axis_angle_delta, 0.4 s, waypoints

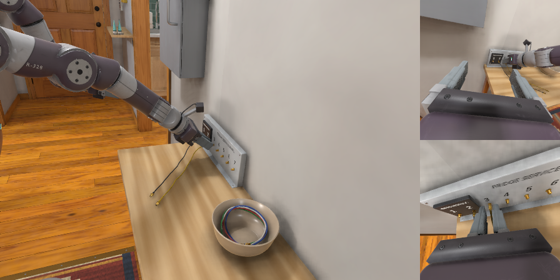R 717 -42 56, 77 -3 -63, -14 -98 -13, 17. L 520 194 185, 88 -44 -18, -44 -90 4, 94. Base. Camera 280 -774 499, 47 76 -45, 87 -49 7

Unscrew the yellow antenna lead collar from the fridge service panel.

right position: 0.4 -0.1 -0.9; rotation: 0.99 -0.11 0.01 3.4
left position: 0.0 0.0 0.0; rotation: 0.05 -0.86 -0.51 0.1
base: 0.0 0.0 0.0
